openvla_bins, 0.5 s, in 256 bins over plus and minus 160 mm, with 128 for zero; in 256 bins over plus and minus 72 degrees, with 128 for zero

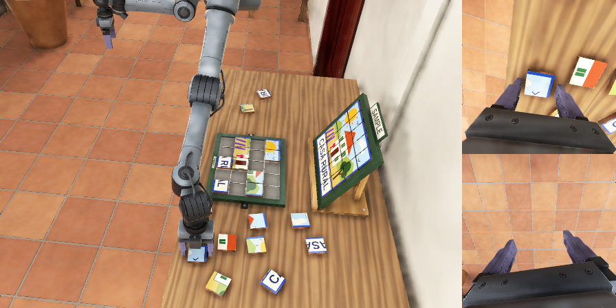R -569 -537 1830, -3 71 71, 8 71 -70, 94. L -99 282 1135, -3 71 70, 100 4 1, 67. Base. Camera 1873, 3 -71 -71

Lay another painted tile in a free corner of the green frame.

128 128 128 128 128 128 255 128 135 134 128 128 128 73 128 128 128
